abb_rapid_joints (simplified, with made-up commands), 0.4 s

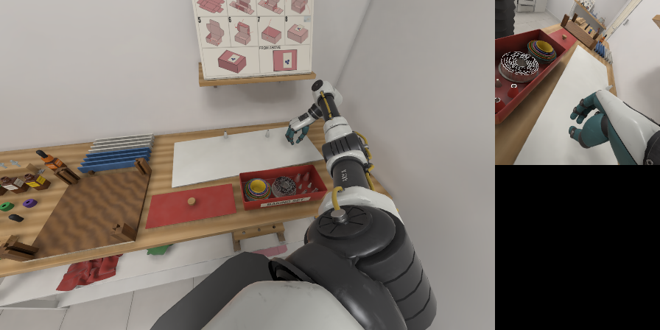R joints 42 60 46 80 -104 -86, 392 -617 100, -2 1 -100, 53 85 0, 11, tips 15 34 124, 24 59 125, 6 59 125, -10 40 66, -22 39 59. Torso joints 359. Base. Camera 67 -56 608, 51 -43 -75, -63 -78 2
MoveAbsJ [42.2,60.0,46.4,80.1,-103.5,-86.3], v10, fine, tool0;
g_MoveTo 10.6;
Set_thumb [15.3,33.6,123.8];
Set_index [23.9,59.3,125.3];
Set_middle [5.9,59.2,125.0];
Set_ring [-9.8,40.3,65.7];
Set_little [-21.8,39.0,59.3];
Set_torso [358.7];
Set_base [0.0,0.0,0.0];

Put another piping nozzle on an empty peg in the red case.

MoveAbsJ [41.8,59.8,47.1,80.9,-99.3,-81.8], v40, fine, tool0;
g_MoveTo 23.1;
Set_thumb [15.3,27.6,123.8];
Set_index [23.8,65.3,125.3];
Set_middle [5.9,66.2,125.0];
Set_ring [-9.8,40.2,65.8];
Set_little [-21.6,39.0,59.3];
Set_base [0.0,-0.1,0.0];
